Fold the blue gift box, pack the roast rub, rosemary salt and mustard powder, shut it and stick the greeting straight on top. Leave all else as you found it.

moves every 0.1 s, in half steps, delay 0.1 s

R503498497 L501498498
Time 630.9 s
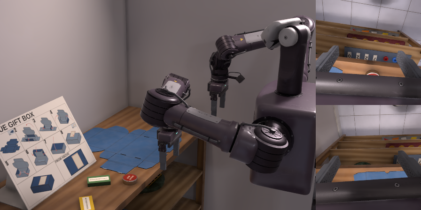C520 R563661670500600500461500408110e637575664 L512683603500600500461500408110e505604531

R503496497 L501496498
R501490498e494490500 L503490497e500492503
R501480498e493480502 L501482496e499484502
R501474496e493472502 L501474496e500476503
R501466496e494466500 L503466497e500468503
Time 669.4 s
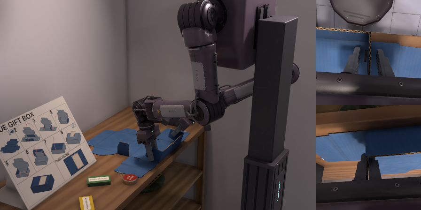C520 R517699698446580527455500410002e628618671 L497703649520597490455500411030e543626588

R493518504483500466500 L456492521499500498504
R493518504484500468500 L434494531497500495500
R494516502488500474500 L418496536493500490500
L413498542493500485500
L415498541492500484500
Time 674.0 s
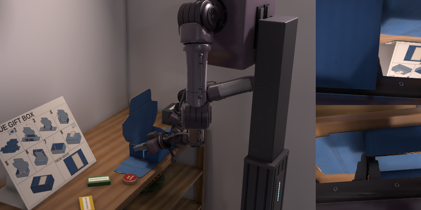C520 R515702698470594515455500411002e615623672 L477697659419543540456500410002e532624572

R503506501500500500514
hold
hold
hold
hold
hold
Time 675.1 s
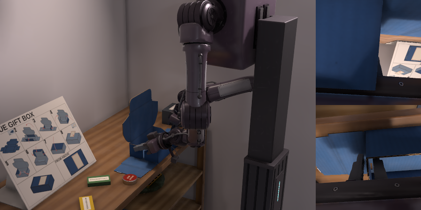C520 R515702699470594515455500411016e615623672 L477697659419543540456500410002e532624571

R502454499
R501436502499500498492 L502506496500500504500
R505438518496500493500
R509450540492500488500
R513470561487500480500 L502508496
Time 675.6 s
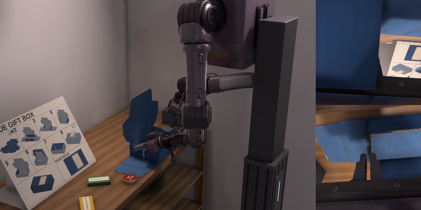C520 R516689701473595513455500411006e617623675 L477697659419542540456500410002e532624571

R518488576485500474494
R522500581484498472500
R523508583484500475500
R525528576489500483500
R528548565493500490500
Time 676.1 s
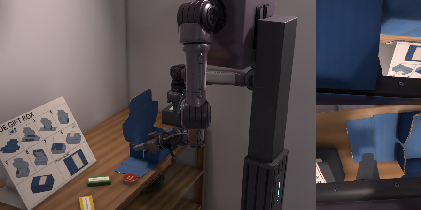C520 R521688723495600499455497411000e602626677 L477697659419543540456500410002e532624571

R527562554
R522564545
R514558529
R509550513
R505536504
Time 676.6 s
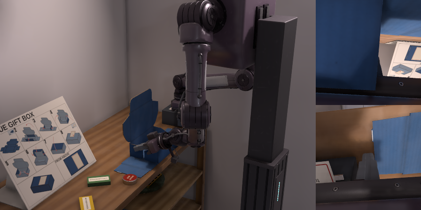C520 R526704735498600496455496411000e594627679 L477697659419542540455500410002e532624571

R503522501
R500510500
hold
L502508496
hold
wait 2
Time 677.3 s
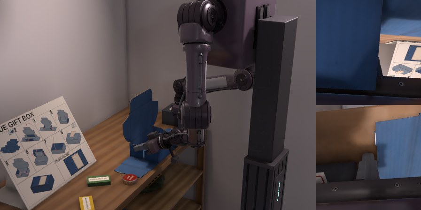C520 R527708735498600497455496411000e592627680 L477697659419542540455500410002e532624571

Re513502516
Re521502525
Re517502527
Re515500526
Re513500527
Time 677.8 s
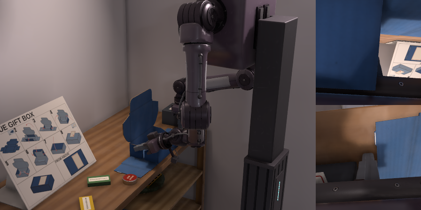C520 R527708735498600497455496411000e596627683 L477697659419542540456500410002e532625571

Re511498531
Re510498534
R501502497e509496532
R500502493
R500502488
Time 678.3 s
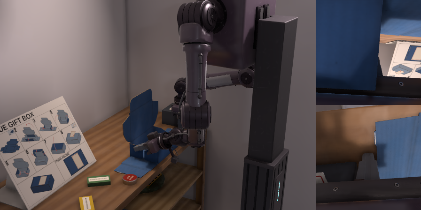C520 R527708735498600497455496411000e599627691 L477697659419542540455500410002e532624571

R497502485
R497500485
R497494488498500501500
R497486492495500503500
R498478494488500510500
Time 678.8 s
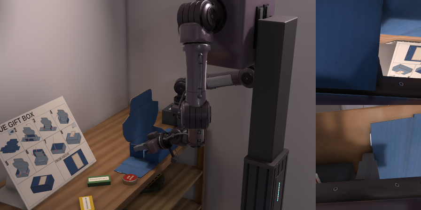C520 R526708733498600496455496411000e599627691 L477697659419542540456500410002e532624571

R497476492482500516500
R495474489481502519500
R494470483484502522500e460500459
R492472477486502523500e462496460
R488476470490504521500e474494460
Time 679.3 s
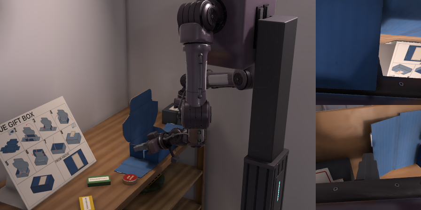C520 R525701732481597482456476413000e591627681 L477697659419543540456500410002e532625571

R481482460498504518500e507496467
R474490452506504517500e543500475
R468502447510506515500e566498481
R468512454513506513500e570496491
R478524476515504512500
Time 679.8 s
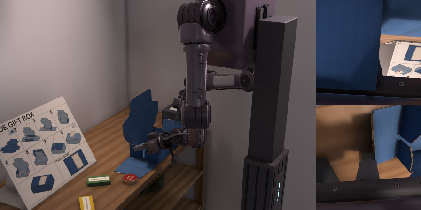C520 R519698722466593487456472415000e597626672 L477697659419542540456500410002e533625571

R485532491513502513500
R488540496510502512500
R489540498508502512522
R494504513502504518500
R497482514494506523540
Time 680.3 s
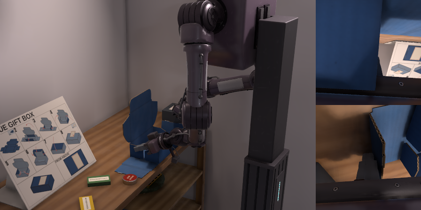C520 R516705721456590498457476413000e608625674 L478697658419543539456500410002e533625571

R496472512492506524540
R493472504490506525540
R487474494488508526540
R480476484489508526534
R474480474489508526500
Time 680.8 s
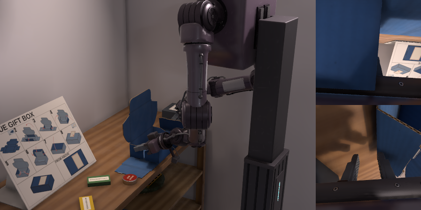C520 R514698723436577494459459419042e607625671 L478697658418543539457500410002e533625571

R471486466487508525500
R469492463488508522500
R466496458490508518497e496494479
R469496451498506508500e509492477
R471496447508502497500e524490478
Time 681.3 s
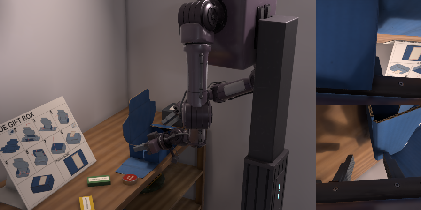C520 R507694714421561492463443426054e605624665 L477697658418542538458500409002e533625572

R475492450516500492500e535488480
R481490455520500490497e530488480
R489494472520500490500e525490491
R495502484520500490497e521496503
R497508495520500490500e512498504
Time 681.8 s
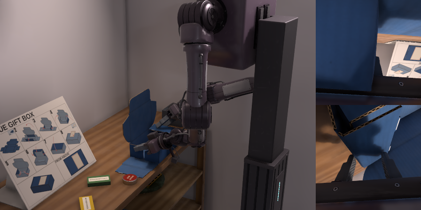C520 R501692703426567502459458419045e612621660 L478697659419542540456500410002e533625571

R498514497518500491497e502498496
R501516497518500491500
R503518498520500490497
R502520499523500488500
R503522501525500487497
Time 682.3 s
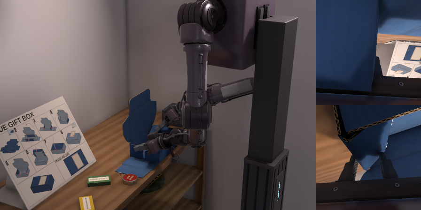C520 R501696702433572515456478413040e614620660 L478697659419542540456500410002e533625571

R502522503526500488500
R503522505524500489497
R503520505520500490500
R503516505516500492497e491506513
R503508505e497506514
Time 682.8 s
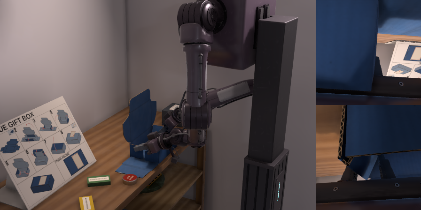C520 R501701703441574532455503411031e611621661 L478697659419542540456500410002e533625571

R502502503502500499497
R501500502
R500498500500500500497
hold
R500500500500502500497
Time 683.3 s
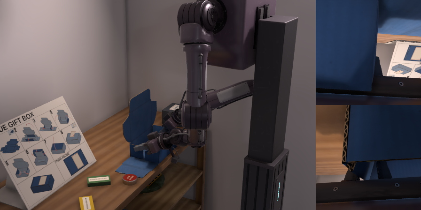C520 R502702703441574532456503411026e611622662 L478697659419542540456500410002e533625571

hold
R499500498500500500497
hold
R498500497500500500497
hold
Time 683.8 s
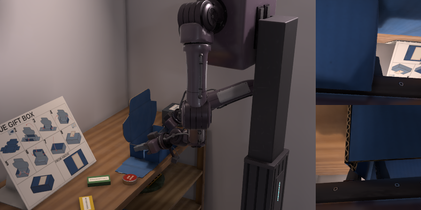C520 R502702704441574532455503411020e611622662 L478697659419542540456500410002e533625571

R498500497502500499497
hold
R497500495500500500497
hold
R497500495500502500497
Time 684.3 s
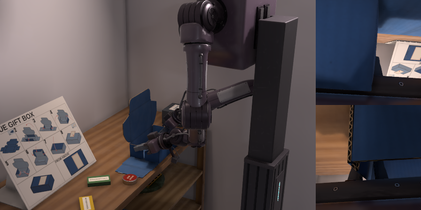C520 R502702704441574532456503410017e611622662 L478697659419542540456500410002e533625571

hold
R498500494502502499497
hold
R497500495502500499497
hold
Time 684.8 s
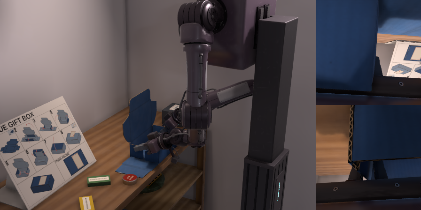C520 R502702704441574532456503410016e611622662 L478697659419542540456500410002e533625571

R497500495502502499497
hold
R496500493501502502497
hold
hold
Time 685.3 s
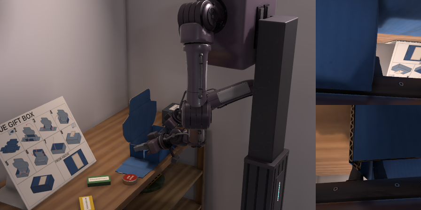C520 R502702704441574531456503410015e611622662 L478697659419542540456500410002e533625571

R497498495497502502495
R498498497492502505500
R499496498487502506496
R500494500482502509500
R500494500480502510497
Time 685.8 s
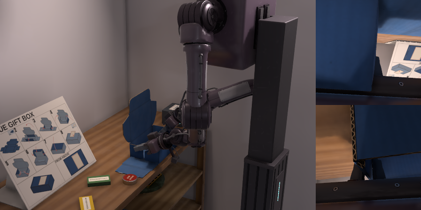C520 R502702704438575525456494411012e612622663 L478697659419542540456500410002e533625571

R500494500483502511505
R500496500493500507500
R500496500504500500505
R501498502513500494500
R501502502519500493505
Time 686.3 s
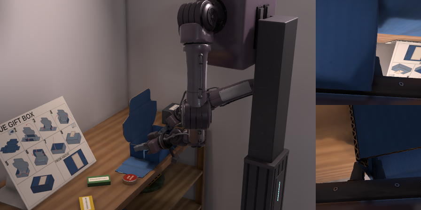C520 R502701705437574524455491411012e613622663 L478697659419542540456500410002e533625571

R501504502515500493505
R503506501507500496500
R503510501503500498505
R502512499502502499505
hold
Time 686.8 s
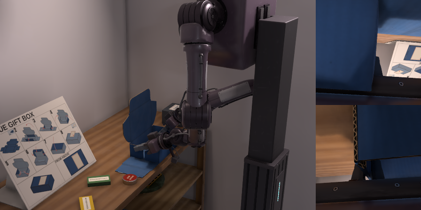C520 R502702705439574529456499410009e612622663 L478697659419542540456500410002e533625572

R502512499502504499505
hold
hold
R502516499505504497508
R503520501508504495500
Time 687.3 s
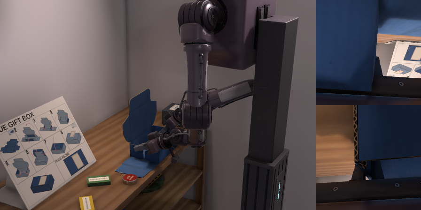C520 R502702705439574529456500410009e612622663 L478697659419542540456500410002e533625572

R503528501510504493500
R503534501513504491500
R503540501513504491508
R503542501510504493508
R504544500
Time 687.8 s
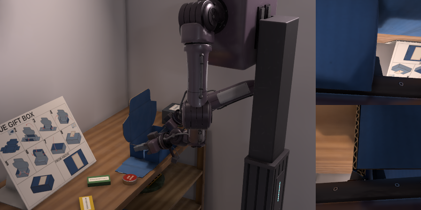C520 R502703705441573534457508410013e610622663 L478697659419542540456500410002e532625572

R504544500503504498508
R503542498503504498500
R502538499504504500508
hold
hold
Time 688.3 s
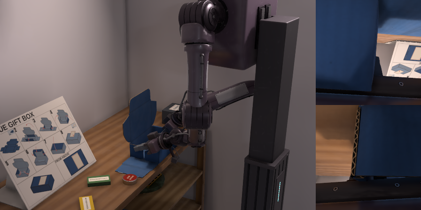C520 R502705705444575534457509410014e609623664 L478697659419542540456500410002e532625572

R499524498502504506500 L502508499502502503524
R499512498495504508500
R499504498493504512500
R498496497493502512500 L502506499
R501498497495500508500 L502498496497500499500
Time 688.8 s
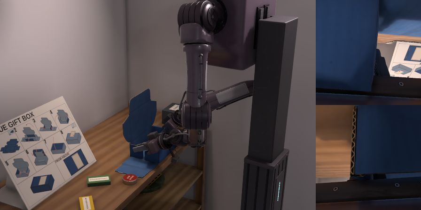C520 R502704705442575532455503411013e610622663 L478697659419542541456501410025e532625571

R501500497498498504508 L504486495496500493500
L506468494494500487500e486490471
R504502500 L510456493489500479494e483486463
R509504506 L515458493485500474500e487486465
R510504515500500500508 L516464492485500469489
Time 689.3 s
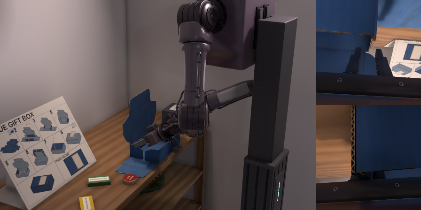C520 R502704705440574530456500410011e611622663 L480690658426556537456500410026e530622564

R513504525 L515470490485500469500
R514502529501500502497 L513474487485500469496
R515502526 L506490480486500466500
R511502521 L498504471486500466500
L489512462486500466500
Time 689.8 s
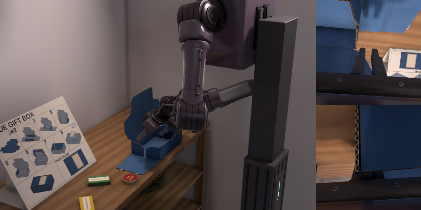C520 R505704711440574530455500410009e613622666 L482684653447580527455500411011e528619558

L486514457486500466497
L487516454486502466500
L487518454486502467500
L487518454486500467500
L486518452486500467494
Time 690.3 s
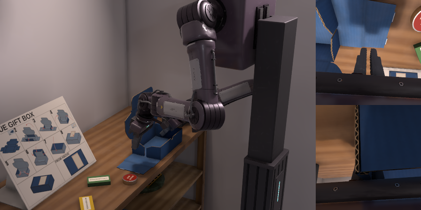C520 R505704712440574530455500410009e613623666 L478689641475596514455502411006e540619558

L486520452487502468500
L487526454487502473500
L488542460491500479500
L488556467495500489500
R503502501 L492560477497500495500
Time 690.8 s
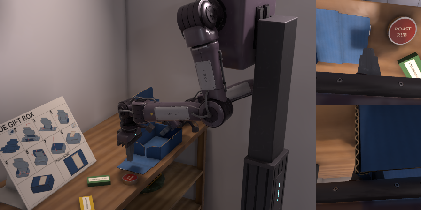C520 R505704712440574530455500410009e613622666 L474698629501600504456504411000e549625580

L494554487
L500538496
L501522502
L501510502
L502502499
